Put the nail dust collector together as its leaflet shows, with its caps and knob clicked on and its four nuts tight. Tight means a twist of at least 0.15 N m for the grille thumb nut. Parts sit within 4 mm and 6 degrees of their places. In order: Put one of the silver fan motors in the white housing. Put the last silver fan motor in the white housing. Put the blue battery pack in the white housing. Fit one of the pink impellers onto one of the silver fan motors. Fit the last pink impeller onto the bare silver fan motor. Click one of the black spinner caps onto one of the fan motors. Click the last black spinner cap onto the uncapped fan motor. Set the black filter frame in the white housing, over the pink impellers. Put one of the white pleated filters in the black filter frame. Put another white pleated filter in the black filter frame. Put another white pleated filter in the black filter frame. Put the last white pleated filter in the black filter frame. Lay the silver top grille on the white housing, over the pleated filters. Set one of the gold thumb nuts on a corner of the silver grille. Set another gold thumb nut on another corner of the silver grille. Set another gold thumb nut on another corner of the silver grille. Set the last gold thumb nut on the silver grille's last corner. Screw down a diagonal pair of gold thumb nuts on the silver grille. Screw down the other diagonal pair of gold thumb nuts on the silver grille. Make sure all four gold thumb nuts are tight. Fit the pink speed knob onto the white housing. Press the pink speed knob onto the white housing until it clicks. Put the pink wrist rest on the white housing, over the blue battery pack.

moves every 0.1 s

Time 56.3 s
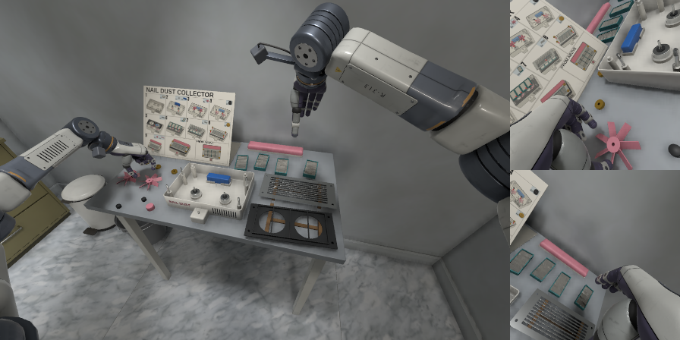C541 R531560368500600500523500597096t515488623i521606624m504606625r487607622l472604602e589538297 L399621389500600500424500435032t515486624i515421625m506456574r490460566l478461560e382569295 E513540

L500513500
hold
L500500500
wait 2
L500506501
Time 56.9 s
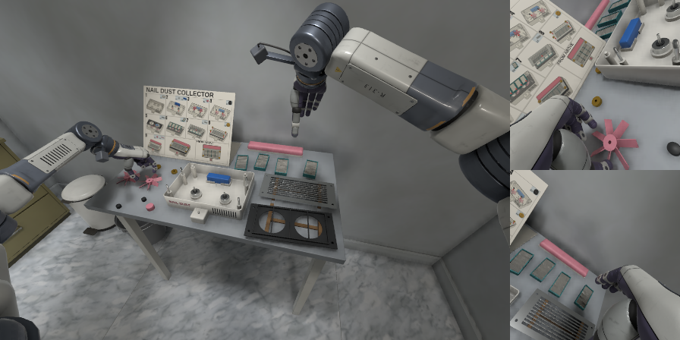C541 R531560368500600500523500597096t515488623i521606624m504606625r487607622l472604602e589538297 L399624389500600500424500435032t515486624i515421625m506456574r490460566l478461560e382570294 E513540

L500511501500500499500
L501516501
L500515500
L501514500
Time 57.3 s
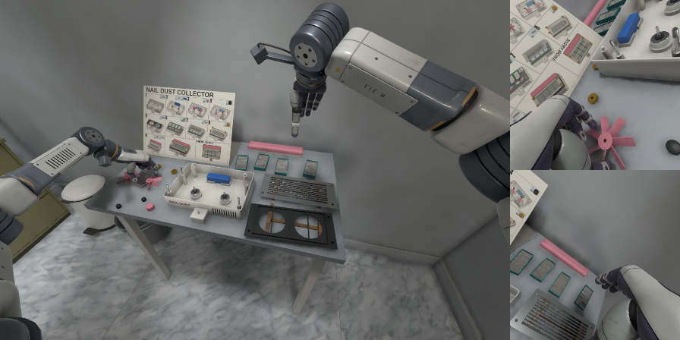C541 R531560368500600500523500597096t515488623i521606624m504606625r487607622l472604602e589538297 L399628389500600500424500435032t515486624i515421625m506456574r490460566l478461560e383573295 E513540

L500511500
hold
L500503500
hold
Lt500488500i500512500
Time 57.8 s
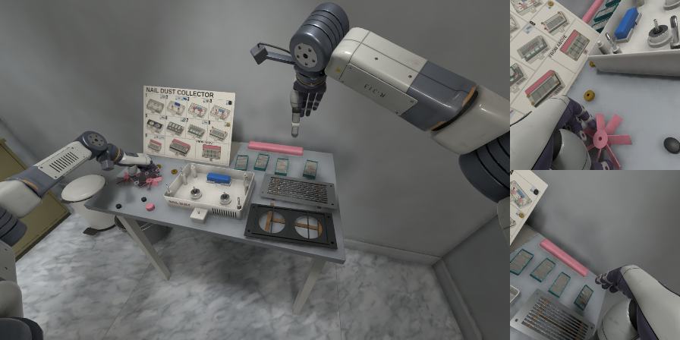C541 R531560368500600500523500597096t515488623i521606624m504606625r487607622l472604602e589538297 L399632389500600500424500435033t515486624i515421625m506456574r490460566l478461560e383574295 E513540

hold
Lt500488500i500512500
Lt500496500
Lt500499499
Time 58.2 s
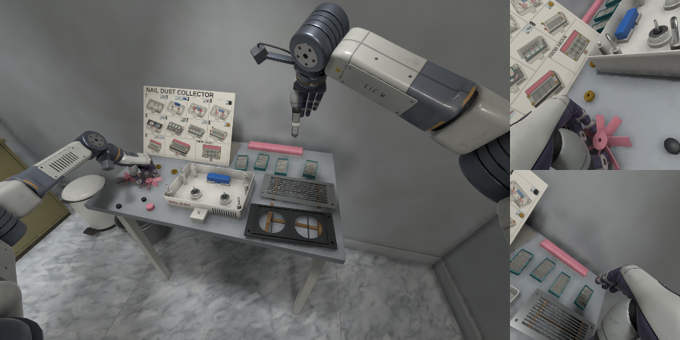C541 R531560368500600500523500597096t515488623i521606624m504606625r487607622l472604602e589538297 L399631389500600500424501435018t515476625i515431626m506456574r490460566l478461560e383574296 E513540

Lt500495499i501508498m500500499r500500498l501500498
Lt501490497i502512496m500500497r500500497l501500497
Lt501489498r500500497
Lt501487497i502511497m500500497r500500497l501500497
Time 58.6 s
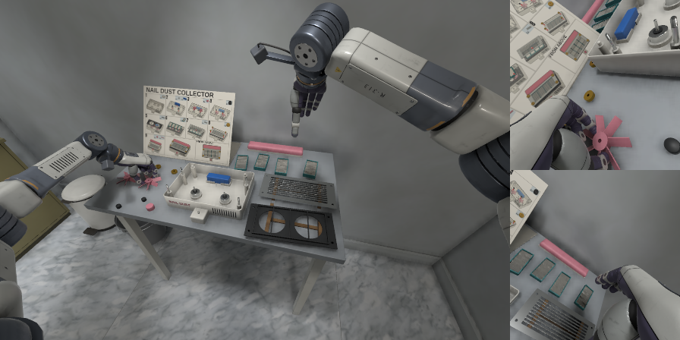C541 R531560368500600500523500597096t515488623i521606624m504606625r487607622l472604602e589538297 L399632389501600500424501435016t515476624i515434625m506456572r490460563l479461558e383574295 E513540

Lt501488498m500500497r500500497
Lm500500497r500500497l501500498
Li501512497m500500497r500500497l500500498
hold
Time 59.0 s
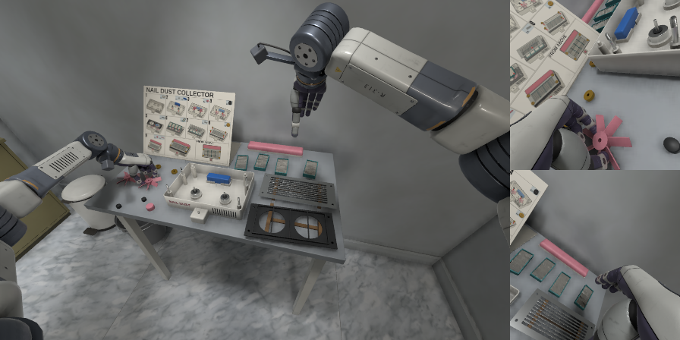C541 R531560368500600500523500597096t515488623i521606624m504606625r487607622l472604602e589538297 L399632389500600500424500435015t515475624i516434625m506456568r490460560l479461555e383574295 E513540

L500499500m500500497r500499497l500500498
L500491500
L500480500m500500497l500499498
L501464500
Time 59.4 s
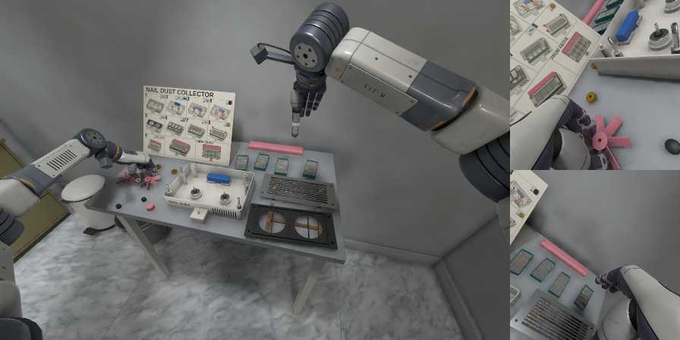C541 R531560368500600500523500597096t515488623i521606624m504606625r487607622l472604602e589538297 L399628389500600500424500435015t515475624i515434625m507456565r490459557l479460553e383572295 E513540

L505454499m500499498r500499499l500499499
L516451495
L529456491
L542471487499501500500r499499499l500499499e493488492
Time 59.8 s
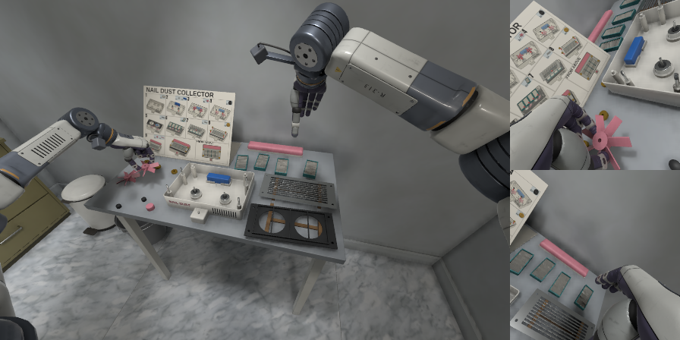C541 R531560368500600500523500597096t515488623i521606624m504606625r487607622l472604602e589538297 L405610387500600500424501435016t515475624i515434625m507455563r490459557l478459552e380567293 E513540

L550486484
L556496483499501499500
L556499483
L556500483499501499500
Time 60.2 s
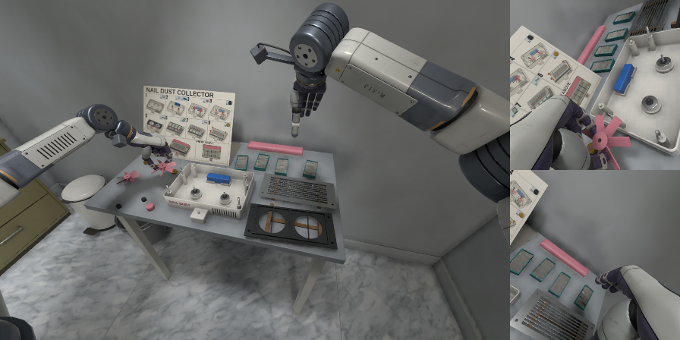C541 R531560368500600500523500597096t515488623i521606624m504606625r487607622l472604602e589538297 L423607382500600499424500435016t515475624i515434625m507455563r490458556l478458551e378565291 E513540

L556500482
L557500482499501499500
L556500482e508502511
L557500483499501499500e511501515
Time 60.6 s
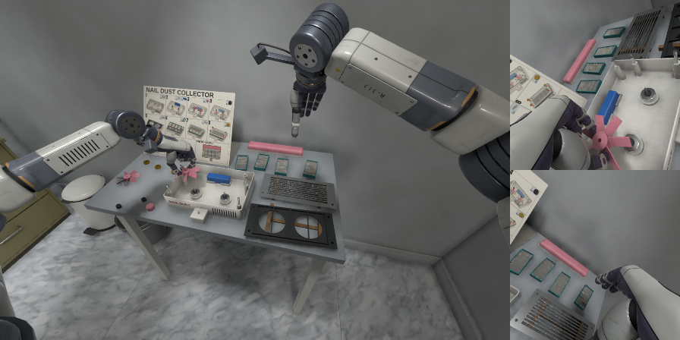C541 R531560368500600500523500597096t515488623i521606624m504606625r487607622l472604602e589538297 L448607374501600498423500436016t515475624i515434625m507455563r490458556l478458551e381567294 E513540

L556500483e514505517
L553504483499501499500e516508518
L549509484e516508517
L539517488
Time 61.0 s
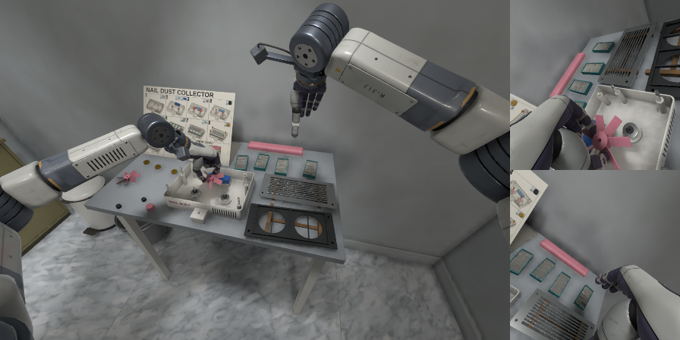C541 R531560368500600500523500597096t515488623i521606624m504606625r487607622l472604602e589538297 L469608367502600497422500437016t515475624i515434625m507455563r490458556l478458551e387569301 E513540

L527522492
L514523495
L506520498
L501513500
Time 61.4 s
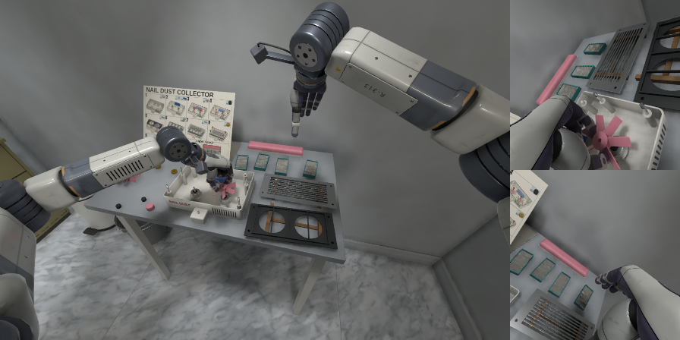C541 R531560368500600500523500597096t515488623i521606624m504606625r487607622l472604602e589538297 L476617365502600497422500437016t515475624i515434625m507455563r490458556l478458551e390573303 E513540

hold
hold
hold
L500500500499500499500
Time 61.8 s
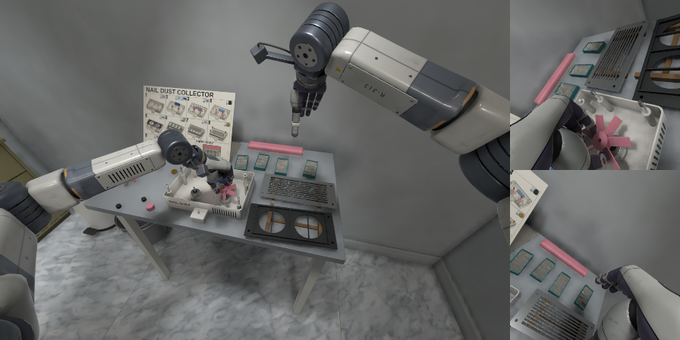C541 R531560368500600500523500597096t515488623i521606624m504606625r487607622l472604602e589538297 L476618365502600497422500437016t515475624i515434625m507455563r490458556l478458551e390573303 E513540

L500501499498500498500t500489497r500499500
L500503500
L500504500
L500504500
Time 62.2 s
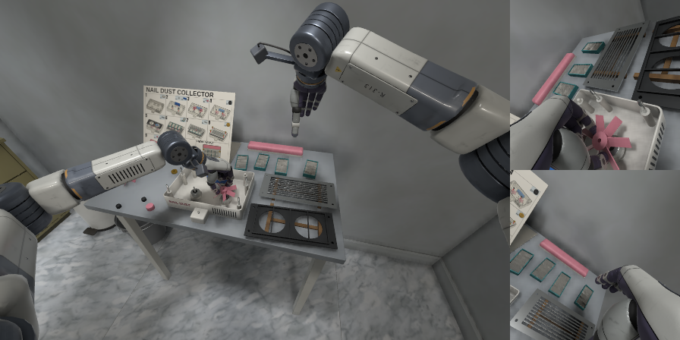C541 R531560368500600500523500597096t515488623i521606624m504606625r487607622l472604602e589538297 L477619365504600495422500437016t514475624i515434625m507455563r490457556l478458551e390574303 E513540

L500504500
L500503500
hold
hold
hold
